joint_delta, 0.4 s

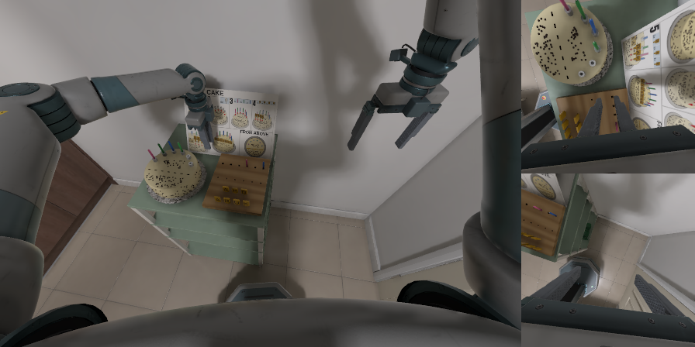R joints 141 -16 145 122 -129 -44 -63, 491 -347 332, -1 0 -100, 0 -100 0, 128. L joints 86 28 -97 80 88 -81 130, 696 172 163, 0 0 -100, 98 -22 -1, 28. Torso joints 859. Base. Camera 130 -4 715, 59 -3 -81, -6 -100 0

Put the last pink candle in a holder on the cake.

R502499499499498497501500 L470389487468477524584500 T498 B500500500
